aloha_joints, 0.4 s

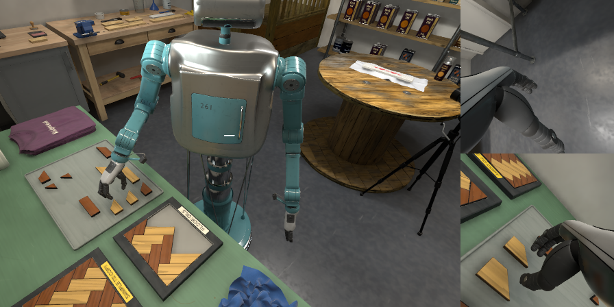R joints -26 23 5 125 -2 -68 44, 307 -369 865, 0 0 -100, 86 -52 0, 45, tips 15 17 124, 24 77 126, 7 77 125. L joints -15 14 0 55 0 -20 -1, 152 391 575, -34 24 -91, -94 -1 35, 96, tips 15 12 123, 21 -106 124, 4 -106 125. Torso joints 415. Base. Camera 908 119 1680, -75 -6 -66, -14 99 7
[-0.262, 0.244, 0.001, 0.958, 0.008, -0.347, -0.009, 1.00, 0.015, 0.012, 0.123, 0.021, -0.106, 0.124, 0.004, -0.106, 0.125, -0.446, 0.399, 0.095, 2.186, -0.031, -1.186, 0.763, 0.47, 0.015, 0.017, 0.124, 0.024, 0.077, 0.126, 0.007, 0.077, 0.125, 0.415, 0.000, 0.000, 0.000]

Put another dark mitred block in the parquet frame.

[-0.264, 0.244, 0.001, 0.960, 0.008, -0.346, -0.009, 1.00, 0.015, 0.012, 0.123, 0.021, -0.106, 0.124, 0.004, -0.106, 0.125, -0.446, 0.399, 0.094, 2.186, -0.033, -1.187, 0.763, 0.47, 0.016, 0.017, 0.124, 0.024, 0.077, 0.126, 0.007, 0.077, 0.125, 0.415, 0.010, 0.006, -0.086]
